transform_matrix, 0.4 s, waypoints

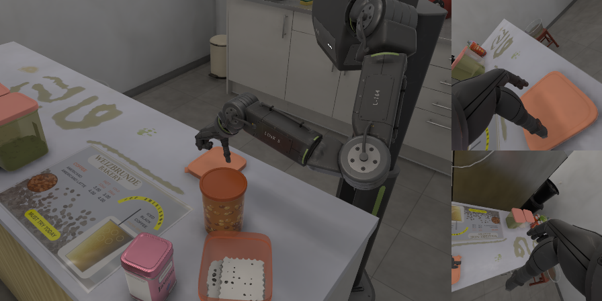R 474 29 1521, 0 0 -100, 100 0 0, 81, tips 13 -10 103, 18 89 104, 3 90 105, -11 90 102, -24 88 86. L 440 157 1039, 1 0 -100, -71 71 -1, 81, tips 13 8 104, 20 -84 106, 5 -87 105, -8 -34 56, -18 -33 50. Camera 483 978 1652, -7 -80 -59, -100 9 0
right matrix: -0.001 1.000 -0.002 0.474 1.000 0.001 -0.002 0.029 -0.002 -0.002 -1.000 1.521; gripper: 0.081; thumb: 0.013 -0.010 0.103; index: 0.018 0.089 0.104; middle: 0.003 0.090 0.105; ring: -0.011 0.090 0.102; little: -0.024 0.088 0.086
left matrix: -0.707 -0.707 0.005 0.440 -0.707 0.707 -0.003 0.157 -0.001 -0.006 -1.000 1.039; gripper: 0.081; thumb: 0.013 0.008 0.104; index: 0.020 -0.084 0.106; middle: 0.005 -0.087 0.105; ring: -0.008 -0.034 0.056; little: -0.018 -0.033 0.050

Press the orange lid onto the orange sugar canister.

right matrix: -0.001 1.000 -0.003 0.474 1.000 0.001 -0.002 0.029 -0.002 -0.003 -1.000 1.521
left matrix: -0.707 -0.707 0.010 0.439 -0.707 0.707 -0.012 0.157 0.002 -0.016 -1.000 1.004; index: 0.020 -0.087 0.105; ring: -0.009 -0.034 0.056; little: -0.018 -0.032 0.050
